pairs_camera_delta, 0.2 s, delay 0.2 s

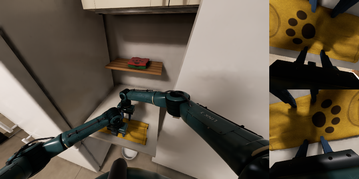R -62 210 665, -3 86 51, -96 -17 22, 42. L -94 279 574, 3 74 67, 96 16 -22, 43. Base. Head -8 36. Camera 1445, 0 -81 -59

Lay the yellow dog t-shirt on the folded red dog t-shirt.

R: position x=+0 y=+1 z=+1 rotation rx=+0.0 ry=+0.0 rz=+0.0 grip=+3 | L: position x=+0 y=+1 z=+1 | base forward=+0 left=+0 turn_left=+0.0
